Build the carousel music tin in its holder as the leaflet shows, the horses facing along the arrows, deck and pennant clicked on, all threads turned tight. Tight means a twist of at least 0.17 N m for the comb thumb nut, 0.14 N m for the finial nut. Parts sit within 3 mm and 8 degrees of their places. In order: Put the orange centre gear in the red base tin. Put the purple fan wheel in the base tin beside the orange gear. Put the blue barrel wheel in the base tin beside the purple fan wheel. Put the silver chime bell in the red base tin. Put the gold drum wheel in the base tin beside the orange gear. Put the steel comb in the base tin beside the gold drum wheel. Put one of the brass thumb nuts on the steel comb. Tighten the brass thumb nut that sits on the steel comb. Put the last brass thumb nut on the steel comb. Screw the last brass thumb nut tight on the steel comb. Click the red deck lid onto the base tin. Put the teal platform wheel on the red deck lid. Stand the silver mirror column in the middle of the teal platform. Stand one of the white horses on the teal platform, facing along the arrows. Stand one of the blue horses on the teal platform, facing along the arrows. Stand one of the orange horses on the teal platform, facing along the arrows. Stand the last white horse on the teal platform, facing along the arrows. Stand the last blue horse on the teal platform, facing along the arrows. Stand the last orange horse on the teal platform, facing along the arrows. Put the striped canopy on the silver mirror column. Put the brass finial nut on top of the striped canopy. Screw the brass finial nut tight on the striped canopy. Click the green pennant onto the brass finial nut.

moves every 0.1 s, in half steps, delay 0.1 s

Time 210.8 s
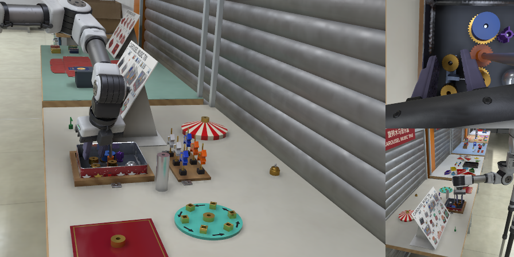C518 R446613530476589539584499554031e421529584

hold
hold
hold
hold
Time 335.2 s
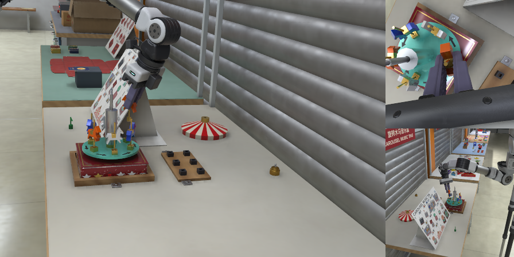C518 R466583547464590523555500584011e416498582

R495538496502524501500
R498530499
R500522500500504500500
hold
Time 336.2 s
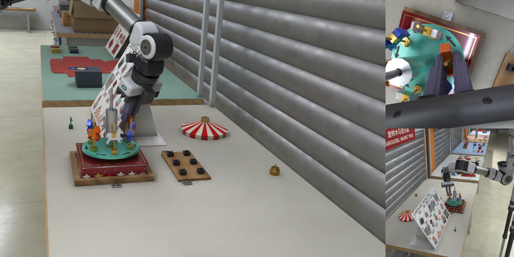C518 R465591546468590529567500574011e418501581

R502518501
R500520500
R500520500
R500516500
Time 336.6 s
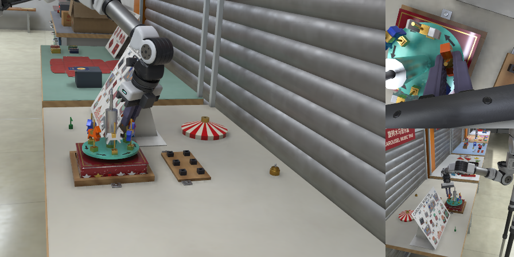C518 R466594546468590529567500574011e419503581

R500512500
hold
hold
R500500500
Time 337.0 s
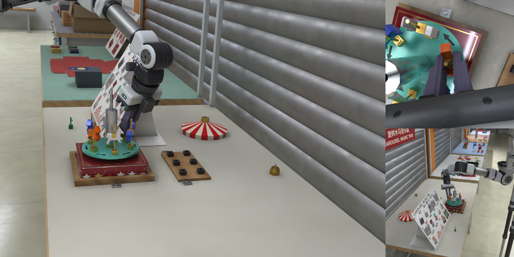C518 R466597546468590529567500574011e419505581

hold
hold
R500500500500500500510
hold
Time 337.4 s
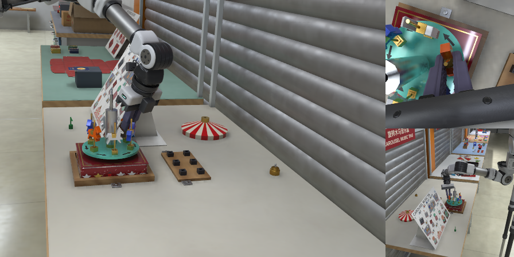C518 R466597546468590529567500574011e419505581

hold
hold
hold
hold
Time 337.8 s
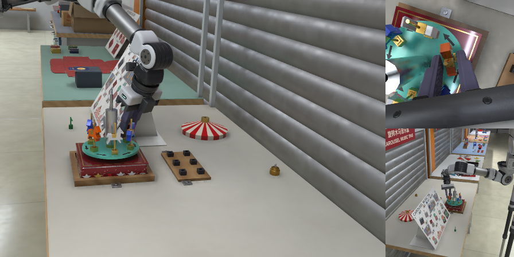C518 R466597546468590529567500574021e419505581

hold
hold
hold
hold
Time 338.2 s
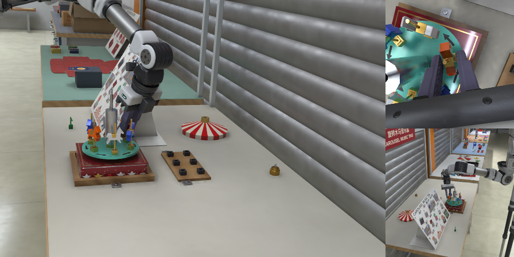C518 R466597546468590529567500574021e419505581

hold
hold
R503492497
R508480494
R514464487
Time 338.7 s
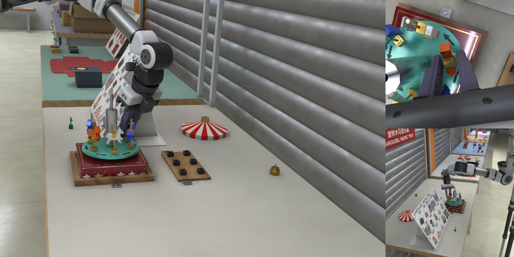C518 R466596546468590529567500574021e420505581

R518450482499500498500
R522442469492506491500
R526440455484512483540e486480506
R524448447474522476540e471494527
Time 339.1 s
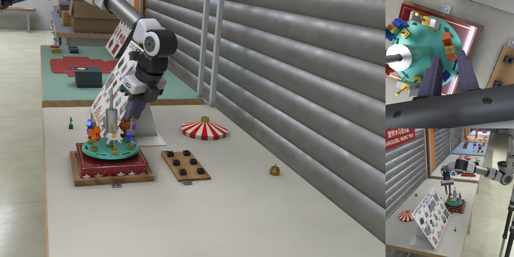C518 R469587542471592528568500573021e419500579

R521456444465530471540e460522551
R510464451459536469540e448536564
R498470458457538469540e436538569
R478472469456536473540
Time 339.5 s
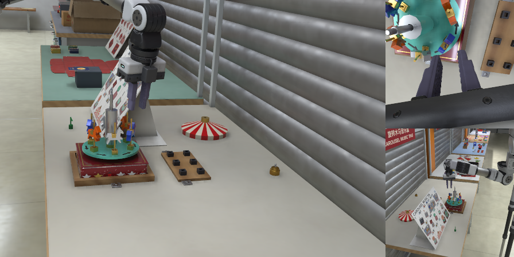C518 R473577531495600506583501556038e409504591

R459470476455534476535
R438472492458528481500
R424476509465522485500
R432484518476514491500
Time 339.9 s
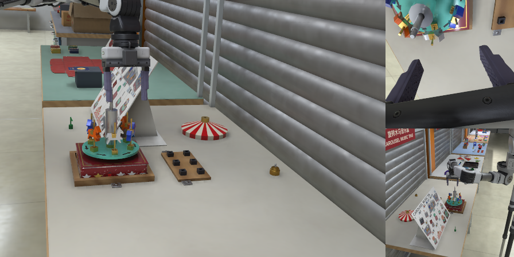C518 R466571527509598480592500538080e395511602

R451492517487510496500
R476500510
hold
hold
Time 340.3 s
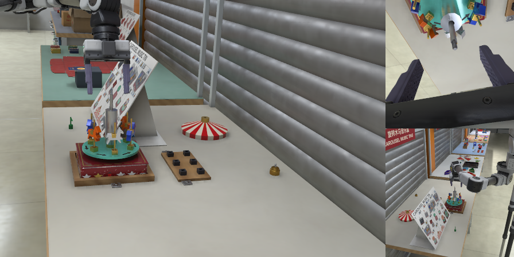C518 R456569531511594468595499531080e380517609

hold
R500484500500500500466
R500466500
R499438502
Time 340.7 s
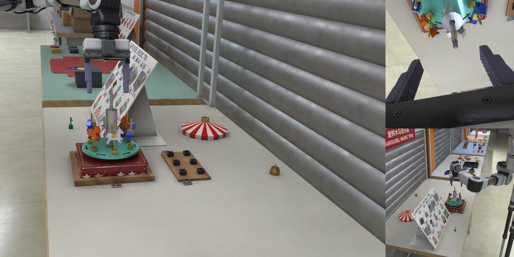C518 R456567531511594468595499531080e380517609

R500424500
R500428500
R501450498
R500474500
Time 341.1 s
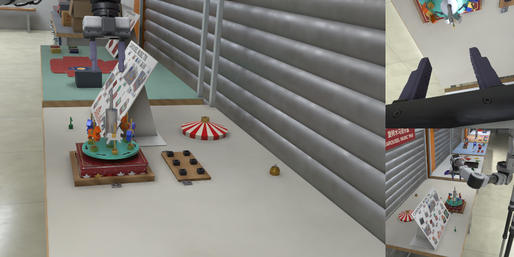C518 R455554531511594468595499531047e380511608

hold
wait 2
B502501500
B509505500
B519511500
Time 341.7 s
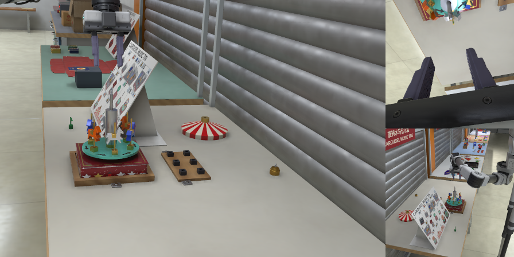C518 R455552531511594468595499531046e380509608

B530517500
B540523500
B548527501
B554531501
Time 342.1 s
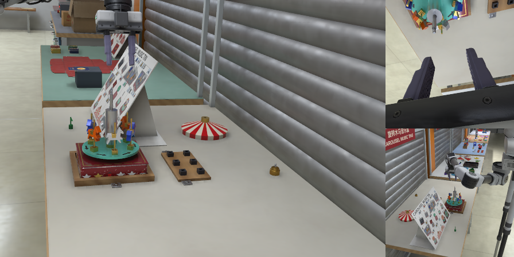C518 R464552539511594468595499531046e388509616

B559533501
B561535500
B562535500
B561535500
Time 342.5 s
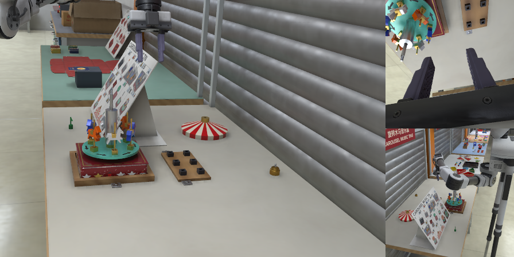C518 R482552559511594468595500531046e406509635

B558533500
B553530500
B546526500
B538522501
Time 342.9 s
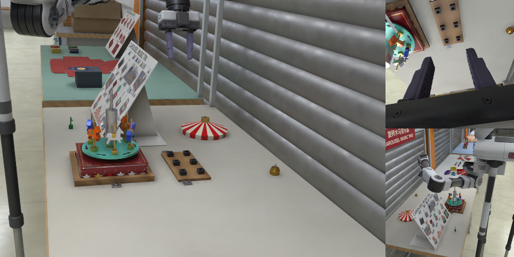C518 R501552579511594467595500531046e425509655

B528517501
B518511500
B508504500
hold
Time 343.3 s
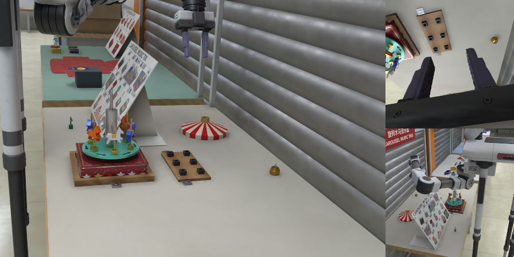C518 R511552590511594467595500531046e435509666

hold
hold
hold
hold
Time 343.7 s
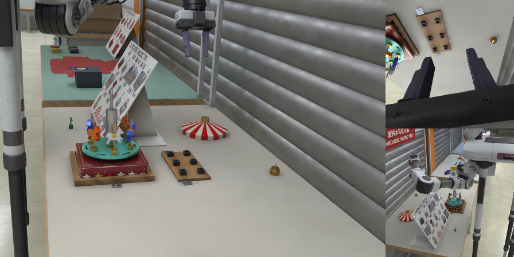C518 R511552589511594468595500531046e435509666

hold
R504512507506498502500
R509526517512496503500
R516550532521494508500
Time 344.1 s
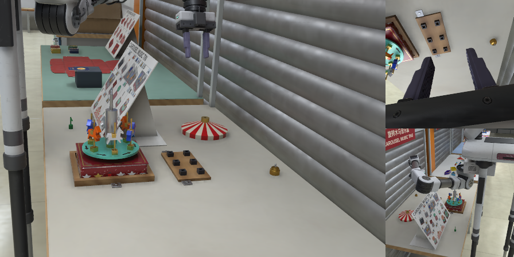C518 R512553590511595470595500532046e435509666

R522568544530490511500
R528582554538488513500
R528588559539488516500
R528590560541490516500
